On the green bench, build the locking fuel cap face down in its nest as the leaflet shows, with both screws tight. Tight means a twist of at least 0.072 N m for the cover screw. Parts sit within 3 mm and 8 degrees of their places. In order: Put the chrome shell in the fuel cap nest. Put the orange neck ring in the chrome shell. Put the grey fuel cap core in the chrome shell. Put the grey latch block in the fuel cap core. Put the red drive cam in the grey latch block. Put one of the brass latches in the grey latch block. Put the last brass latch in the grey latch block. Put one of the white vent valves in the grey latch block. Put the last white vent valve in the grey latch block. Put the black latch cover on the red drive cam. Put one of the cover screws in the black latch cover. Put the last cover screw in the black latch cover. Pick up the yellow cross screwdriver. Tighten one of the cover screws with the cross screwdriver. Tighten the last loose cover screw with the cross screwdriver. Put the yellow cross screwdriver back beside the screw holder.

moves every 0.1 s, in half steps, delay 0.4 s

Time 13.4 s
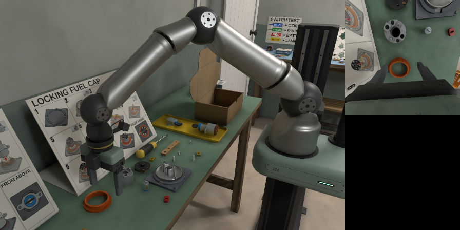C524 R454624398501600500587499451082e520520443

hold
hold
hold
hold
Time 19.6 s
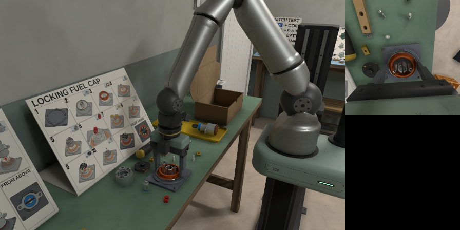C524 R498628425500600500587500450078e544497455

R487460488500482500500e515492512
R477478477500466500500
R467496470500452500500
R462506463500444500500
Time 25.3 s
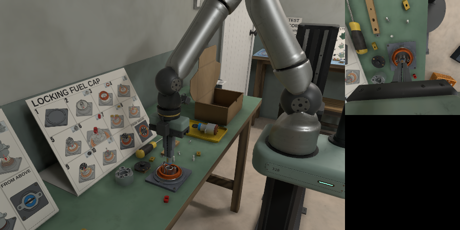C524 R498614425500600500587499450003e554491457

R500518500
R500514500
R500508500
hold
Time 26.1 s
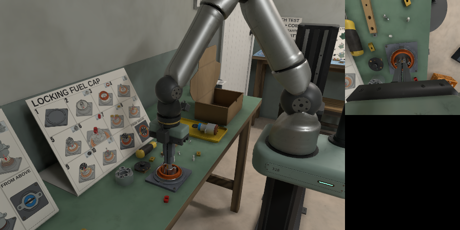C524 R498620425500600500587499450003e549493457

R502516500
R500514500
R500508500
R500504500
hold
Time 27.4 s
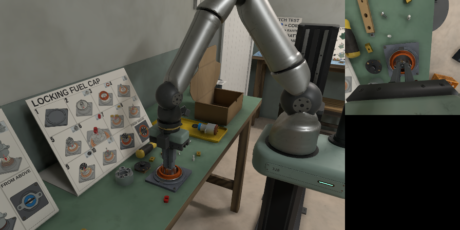C524 R498624425500600500587500450008e546495456

R498478500
R490470499500506500500
R478470497500512500500
R459480493500520500500
R443494491500530500500
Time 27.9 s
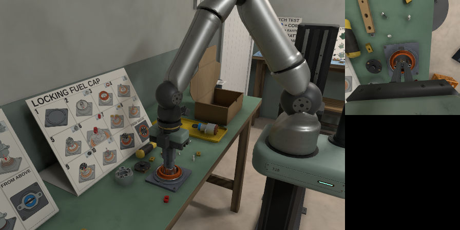C524 R498623425500600500587500450008e547495456

R431504489500536500540e456530495
R427506489500536500540
R429506491500536500540
R431506489500536500524
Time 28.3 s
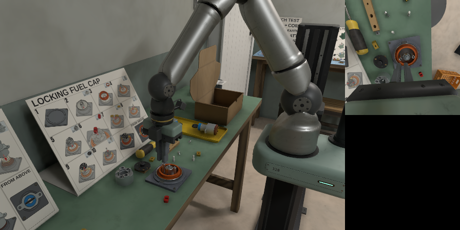C524 R491617424500600500580500440008e548494456

R435504490502532502500
R445504491502526502500
R461502493500520500500
R474502497500512500500
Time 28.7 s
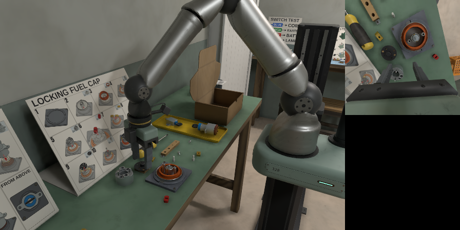C524 R476619421501600500561499420069e538501454

R486502498500506502500
hold
hold
hold
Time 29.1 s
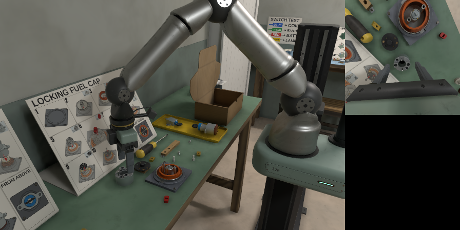C524 R465619420501600500545500411070e531507450

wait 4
R500510500
R500524500
R500534498
R498534498
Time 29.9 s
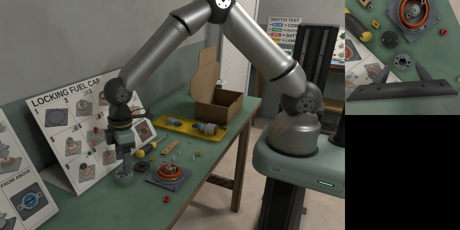C524 R464620420500600500544500410070e531507450

R500528500
R500518500
R500508500
R500504500
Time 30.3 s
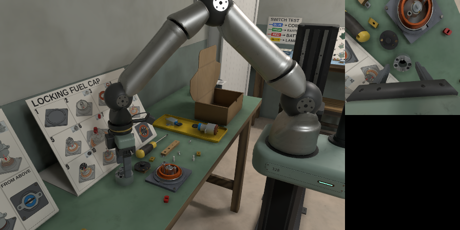C524 R464623420500600500544500410070e529509449

hold
R500500500500500500472
hold
hold
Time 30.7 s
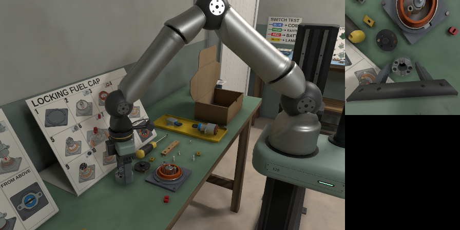C524 R464628420500600500544500410070e527512449

hold
hold
hold
R502484500
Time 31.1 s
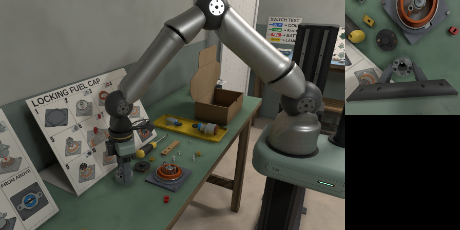C524 R464629420500600500544500410053e527512449

R504468500e513486510
R516458502500492500500
R530458506500484500500
R551466508500474500500
R565476510500466500500
R571480511500464498500
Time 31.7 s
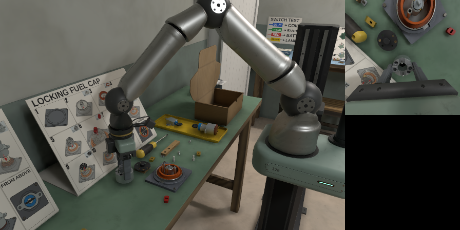C524 R464625420500600500544500410053e528510450

R573480511500464498500
R571484511500464500500
R569490511500466500500
R559498509500470498500
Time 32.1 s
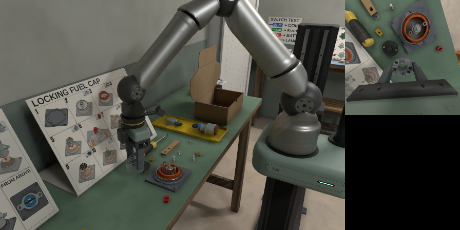C524 R474618421499600500560500420053e537502453

R547504508500474498500
R532506504500482500500
R520504502500490500500
R510502501
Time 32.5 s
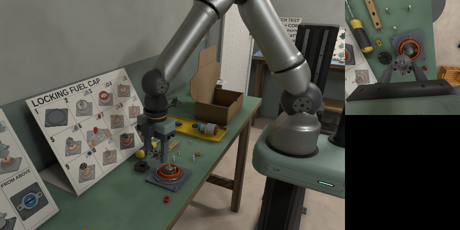C524 R490615424499600500579501439053e548494455

hold
hold
hold
hold
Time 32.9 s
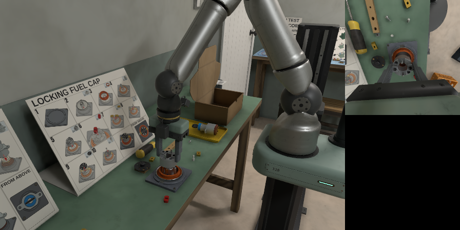C524 R498616425499600500587500450053e552492456

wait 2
R500504500
R500508500
R500512500
R500512502
R500512502
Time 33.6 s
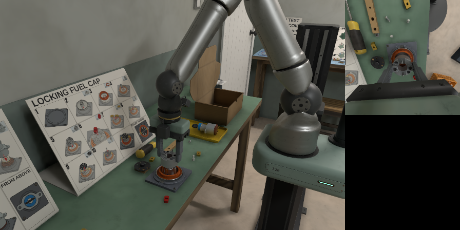C524 R498616425500600500587500451053e552492456

R500510500
hold
hold
hold
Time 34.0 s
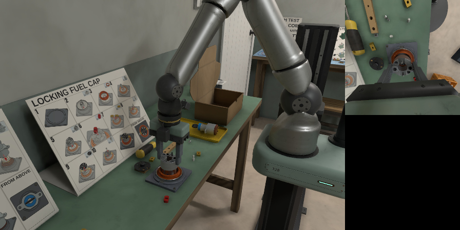C524 R498618425500600500587500451053e551493456

R500508500
R500516500e487510506
R500522500
R500522500
R500518498
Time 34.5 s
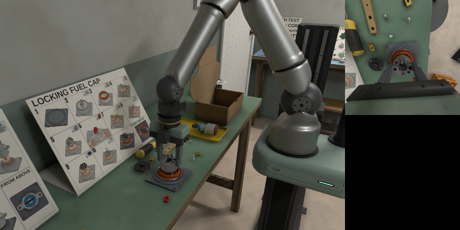C524 R498620425500600500587500451053e550493456

R500514500
hold
hold
R500502500500502500513
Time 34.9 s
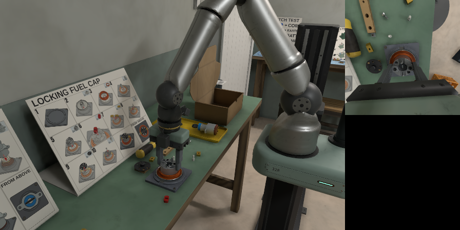C524 R498623425500600500587500451053e546495456

hold
R500500500
hold
R500498500
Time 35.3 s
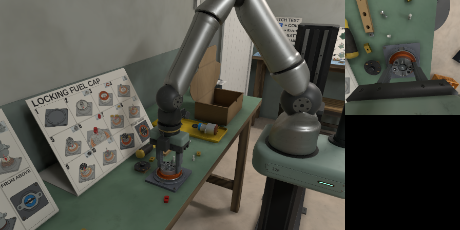C524 R498626425500600500587500451053e545496456

R500486500
R500470500
R501460494500506500500
R499460488500516500500
R499472474500532500500
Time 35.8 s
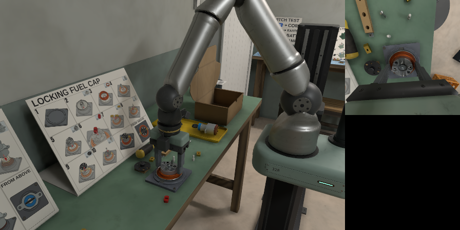C524 R498626425500600500587500450066e545496456

R497488461500548500500
R496498453500558500500
R496502451500562500470
R498504449500562500500
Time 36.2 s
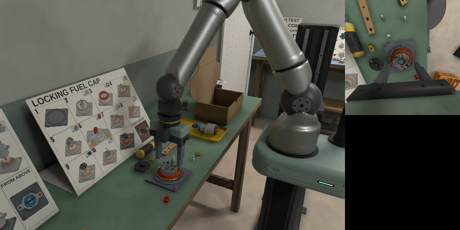C524 R498618424500600500584500446066e551493455

R498506449500562500500e486508466
R498518449500562500500e478514465
R496534453498558500500e473518458
R497538459498550500500e475520459
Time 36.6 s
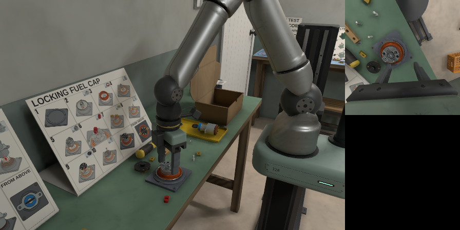C524 R497617414499600500555500416061e550492447

R498534469500540500500e478518465
R499524478500528500500
R498514486500516500500
R501506494
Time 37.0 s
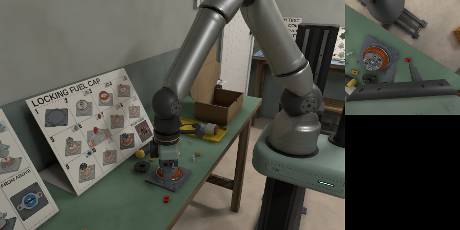C524 R497622402500600500507500400036e546495438

R500502500500502500500
hold
hold
hold
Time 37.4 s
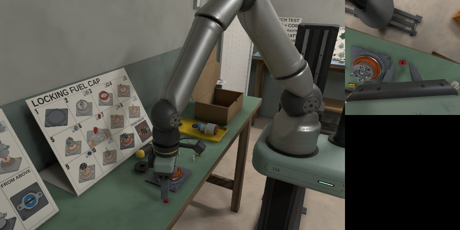C524 R496627398500600500488500401036e542498432

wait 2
R502512500500502500500
R502524500500506500500
R500526500
R500520500
R500512500
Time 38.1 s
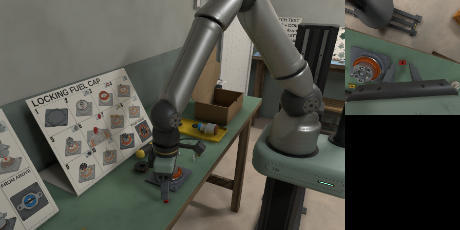C524 R496627398500600500488500401036e542498432

hold
hold
R500498500500500500474
hold
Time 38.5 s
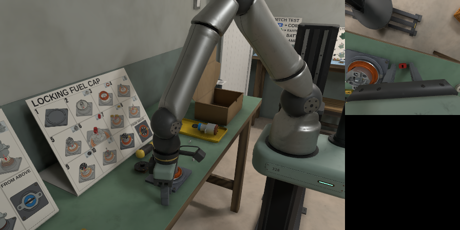C524 R497632398500600500485500401036e539500430

R500500500
hold
hold
hold
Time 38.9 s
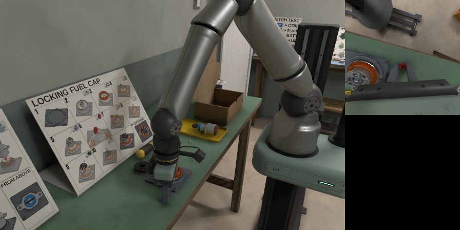C524 R497632398500600500485500401021e539501430

R500486500
R500470502500498500500
R501460510500486500500
R502460520500474500500
R502466534500458500500
R503472545500444500500
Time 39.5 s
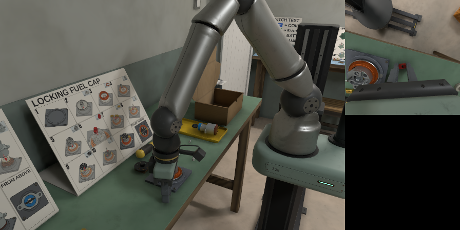C524 R497630398500600500485500401021e540500431

R502478551500438500500
R504478551500436500500
R504480549500436498500e516492550
R502482549500436500500e516494548
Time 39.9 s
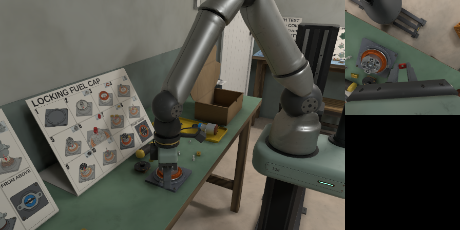C524 R497622404500600500511500401021e545495436

R502486551500438500500e515494542
R504492547500442500500e511496538
R502502536500452500500e504502531
R501510526502466500500e497506522
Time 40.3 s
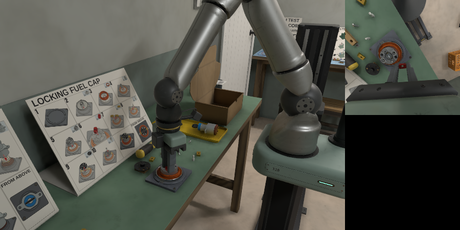C524 R498618413500600500551500414021e549493447

R500514514502482500500e493506511
R500516504500492500500e490506503
R500510500
hold
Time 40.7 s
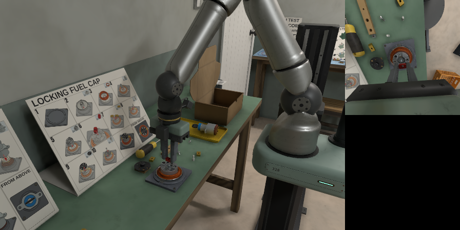C524 R498616424500600500584500446021e552492455

hold
hold
hold
hold
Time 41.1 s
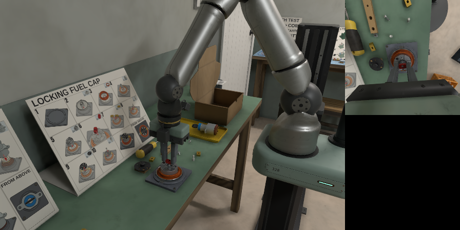C524 R498619425500600500587500451021e550493457

hold
R500504500
R500508500
R500512500
R500512502
R500510502
R500506500
hold
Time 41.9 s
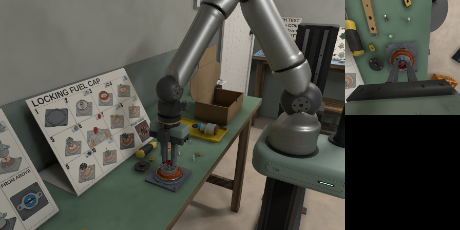C524 R498619425500600500587500451021e549493457

hold
R500502500500500500510
R500502500500500500507
hold
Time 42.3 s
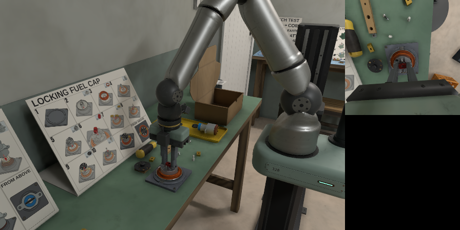C524 R498622425500600500587500451021e548494457

hold
R500500500
R500488500
R502476502
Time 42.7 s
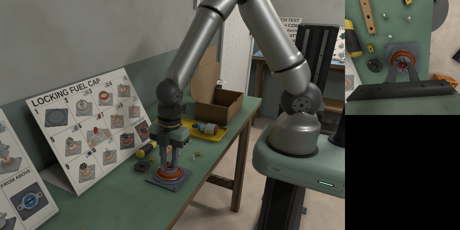C524 R498622425500600500587500451029e548494457

R510476513500496500500
R521484527500492500500
R536498547500486500500
R551512563500480500500
R558520572500476500500
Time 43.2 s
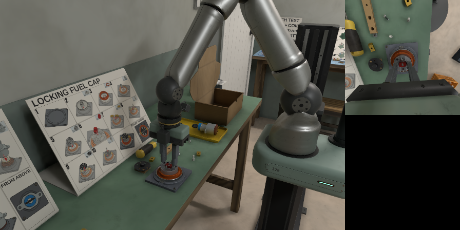C524 R498619425500600500587500451028e550493457

R558524572500476500500
R556526571500478500500e526496535
R554524569500480498500
R547520558500482498500
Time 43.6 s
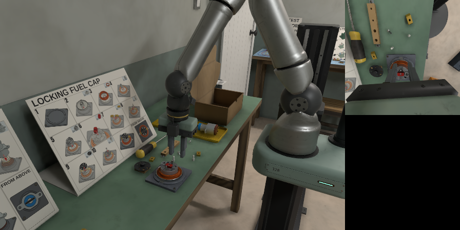C524 R506619435500600500592500460028e557490460

R537516545500486500500
R524512531500490500500
R514506518500494500500
R507502507
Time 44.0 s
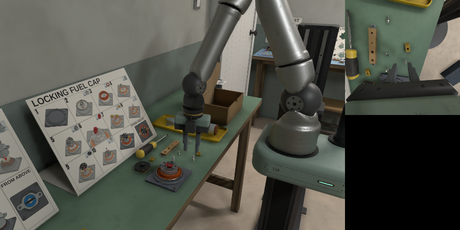C524 R518624450500600500597500477028e563489467

R502500502
hold
hold
hold
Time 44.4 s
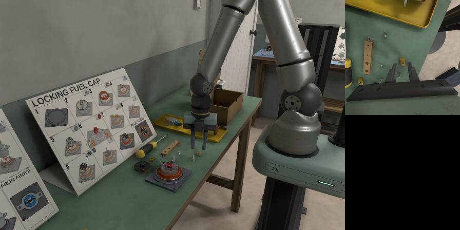C524 R524627458500600499599500485028e566489471

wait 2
R500514500500496500500
R500526500
R500528498
R500520498502498500500
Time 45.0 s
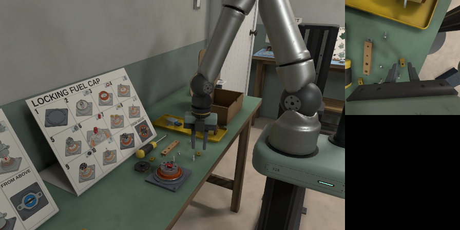C524 R524627458500600500599500485028e566488470

R500510500
R500502500500500500500
hold
hold
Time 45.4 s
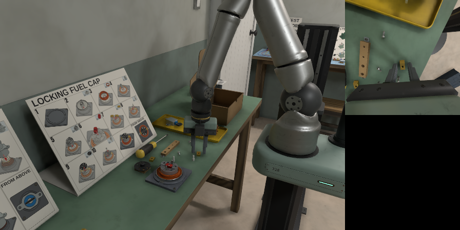C524 R525632458500600500599500487028e561491471

R500500500500500500472
hold
hold
hold
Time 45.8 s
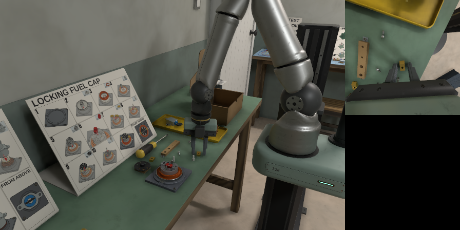C524 R525632458500600500599500487028e560491471

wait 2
R500484500
R496466498
R488458486500506500500
R475456471500512500500
R458464448500520500500
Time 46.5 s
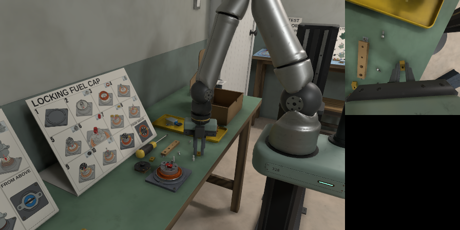C524 R525632458500600500599500487013e560491471

R440472428500528500500
R433476419498532500500e463510477
R437478422498532500500e462512481
R444484435500526500500
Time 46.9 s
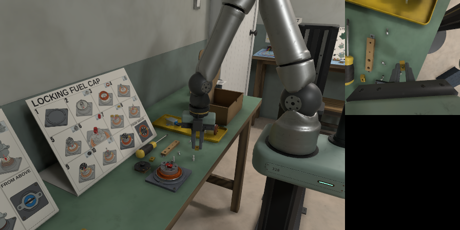C524 R522624455500600500598500482013e567487468

R454490446500520500500
R470498464500514500500
R482506480500508500500
R491506491500504502500
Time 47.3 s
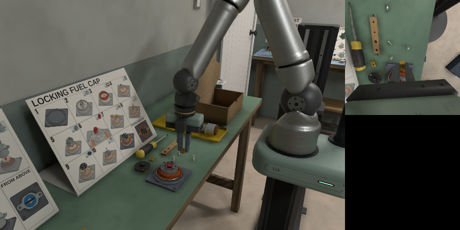C524 R508618438500600500592500460013e560489462

R498502498
hold
hold
hold
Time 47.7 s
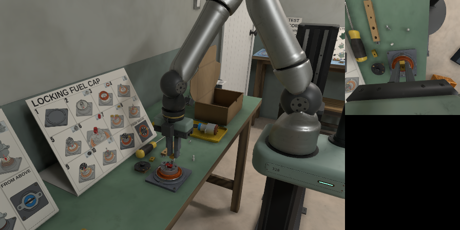C524 R501617430501600500587500450013e554491459

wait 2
R500504500
R500510500
R500512500
R502512500
R502516500
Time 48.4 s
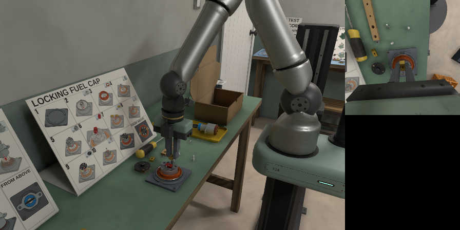C524 R501618429500600500587500450013e554491458

R500518500
R498514500
R500508500
R500504500
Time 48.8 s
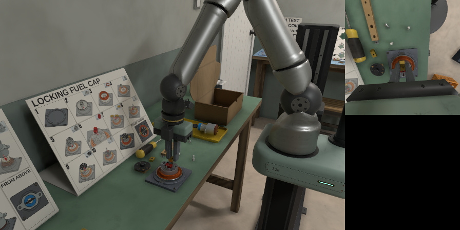C524 R501620429500600500587500450013e552492458

hold
hold
R500502500500500500510
R500502500500500500507
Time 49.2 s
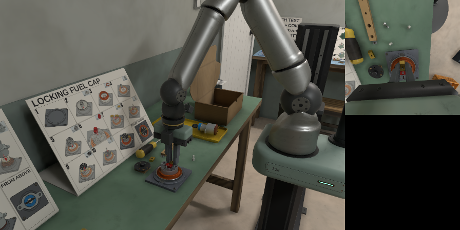C524 R501623429500600500587500450013e550494458

hold
hold
R500492500
R500480500
R495470505500498500500
